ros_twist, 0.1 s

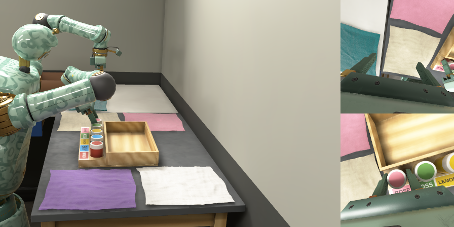R 441 60 56, 44 -3 -90, -7 -100 0, 47. L 456 325 170, 0 0 -100, 0 -100 0, 110. Base. Camera 417 -1481 585, 19 94 -29, 98 -18 6

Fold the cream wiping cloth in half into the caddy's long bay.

right_twist: {linear: {x: 0.006, y: -0.008, z: 0.002}, angular: {x: 0.00, y: 0.00, z: 0.00}}
right_gripper: {position: 0.058}
left_twist: {linear: {x: 0.000, y: 0.000, z: 0.000}, angular: {x: 0.00, y: 0.00, z: 0.00}}
left_gripper: {position: 0.110}
cmd_vel: {linear: {x: 0.000, y: 0.000}, angular: {z: 0.00}}
